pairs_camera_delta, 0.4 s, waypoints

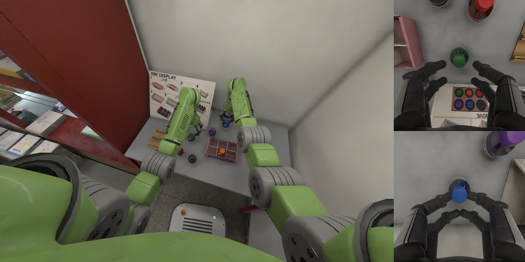R 199 -78 854, 0 56 83, -96 -22 15, 22, tips 18 -18 147, 18 20 147, -18 7 143, -18 -6 142. L -30 -2 771, 0 57 82, -96 -22 15, 48, tips 19 32 147, 18 -32 146, -18 -32 147, -18 32 146. Base. Camera 723, 0 -56 -83

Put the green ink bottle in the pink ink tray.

R: position x=+0 y=-9 z=-13 rotation rx=+0.1 ry=-0.5 rz=-0.2 grip=-15 thumb thumb_x=+0 thumb_y=+12 thumb_z=-5 index index_x=+0 index_y=-19 index_z=-7 middle middle_x=+0 middle_y=-5 middle_z=-2 ring ring_x=+0 ring_y=+5 ring_z=-2 | L: position x=+0 y=+0 z=+0 rotation rx=-0.2 ry=+0.2 rz=-0.2 grip=+1 thumb thumb_x=+0 thumb_y=+0 thumb_z=+0 index index_x=+0 index_y=+0 index_z=+0 middle middle_x=+0 middle_y=+0 middle_z=+0 ring ring_x=+0 ring_y=+0 ring_z=+0 | base forward=+0 left=+0 turn_left=+0.0
